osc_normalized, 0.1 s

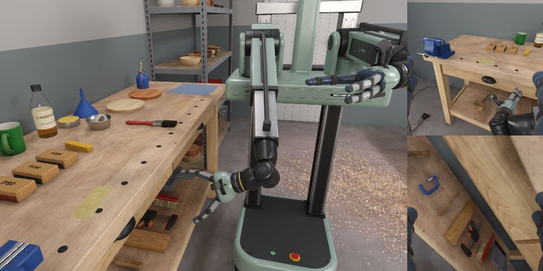R 547 -329 785, 1 -91 -42, -50 -37 78, 126, tips 0 -75 145, 12 74 147, -12 74 146. L 578 13 1147, 41 -91 -11, -91 -40 -5, 126, tips 0 75 145, 12 -74 147, -12 -74 147. Camera 1222 -106 1292, -89 -24 -39, -25 97 -2

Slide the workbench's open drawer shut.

done
